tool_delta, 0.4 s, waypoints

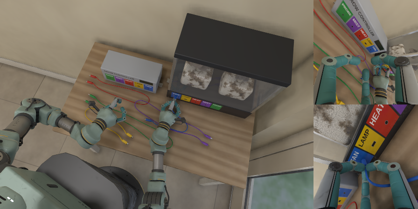R 129 1062 441, 35 18 92, -6 98 -17, 2, tips 0 -11 132, 8 4 133, -6 3 133. L -142 971 384, 42 47 78, 22 -88 41, 28, tips 0 22 133, 19 -11 132, -19 -11 133. Base. Camera 1101, 3 93 37, 100 -4 0

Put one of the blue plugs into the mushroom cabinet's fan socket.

R500501500500500500498t500506494i490494490m509496491 L507500500500500500501t500500500i499500500m500500500 B500500500
